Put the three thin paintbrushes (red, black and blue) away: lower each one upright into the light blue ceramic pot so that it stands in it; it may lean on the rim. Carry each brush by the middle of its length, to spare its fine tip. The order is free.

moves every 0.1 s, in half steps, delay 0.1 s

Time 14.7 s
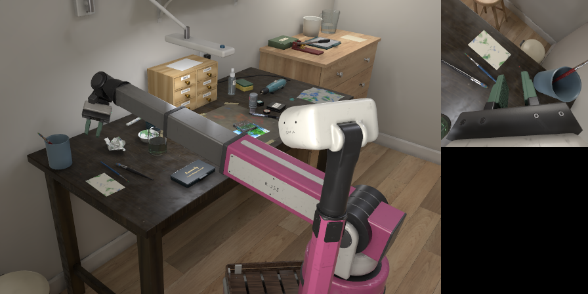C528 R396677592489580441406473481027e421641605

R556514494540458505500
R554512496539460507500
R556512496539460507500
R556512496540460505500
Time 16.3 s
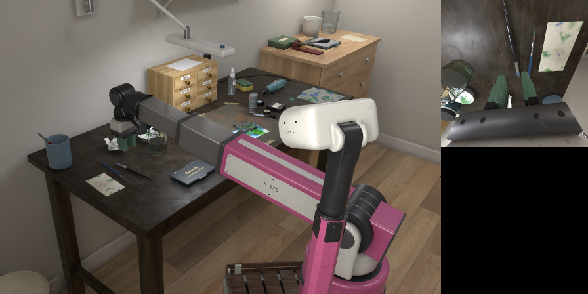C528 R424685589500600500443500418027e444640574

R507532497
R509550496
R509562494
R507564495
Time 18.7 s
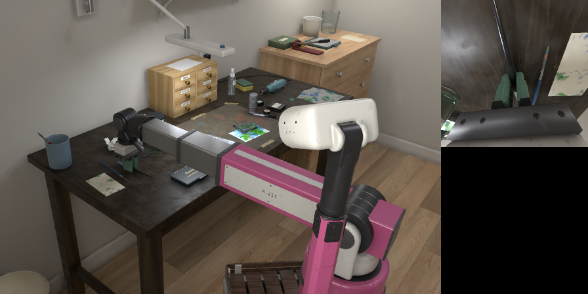C528 R426704587500600500444500417012e446654573

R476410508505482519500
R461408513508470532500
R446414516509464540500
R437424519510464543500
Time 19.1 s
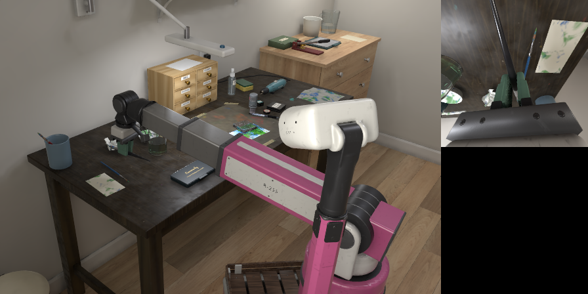C528 R419685589483598503458496409013e448639574

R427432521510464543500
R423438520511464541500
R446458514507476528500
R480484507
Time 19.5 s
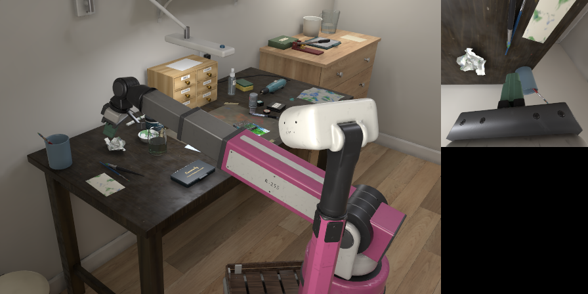C528 R404672593455589502484494401000e446632578

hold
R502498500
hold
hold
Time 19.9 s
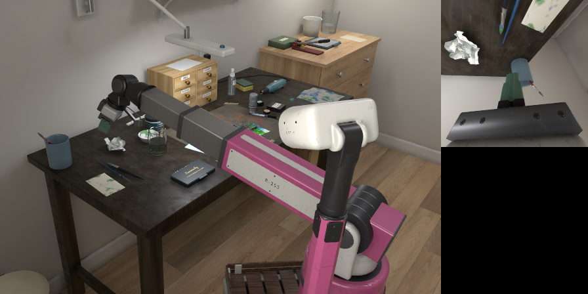C528 R403671593453588502486494401000e446633578

R508504499499504496522
R517512497498510489500
R525520495496518479500
R530524493493524470500
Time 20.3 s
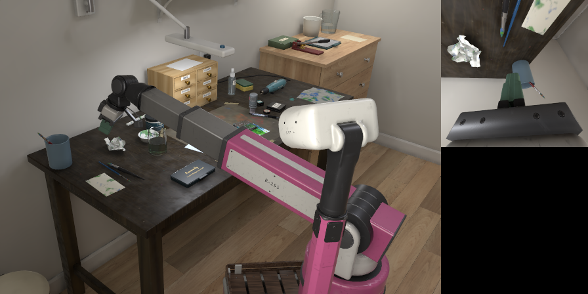C528 R405673593457590503481494402018e445633577

R534528492490530464500
R538532491489534461500
R536530490490534464500
R532524492492530466500
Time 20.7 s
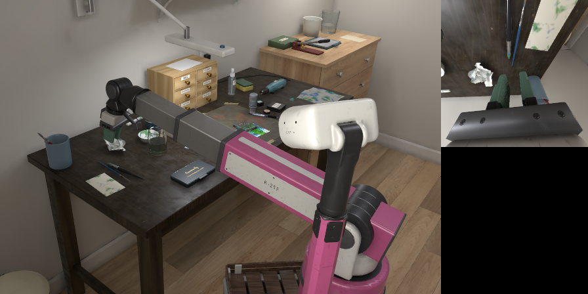C528 R412680591483599503458495409022e440636575

R528520493493520474500
R521516496495512485500
R513508498498506491500
hold
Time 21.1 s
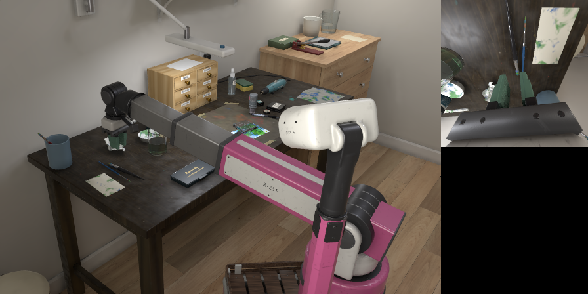C528 R417685589499600500445500416022e438639576

R502496500500500500500
hold
R502498500
R502510498
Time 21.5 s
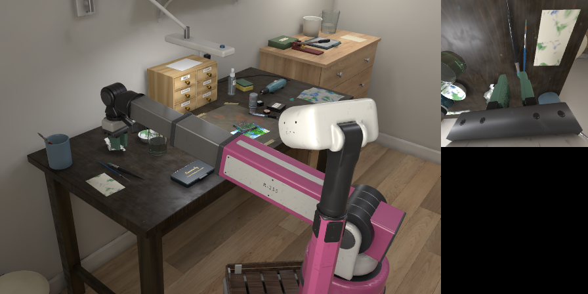C528 R417685589500600500445500416022e438639575

R505524497
R507542497500502502500
R507556497500504502500
R507564497
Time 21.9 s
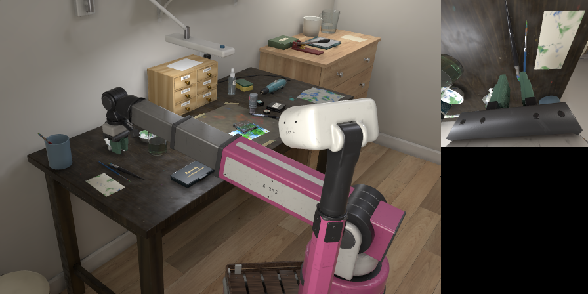C528 R418692589499600500444500417022e439647575

R505560497
R502550498
R500538500
R502528502
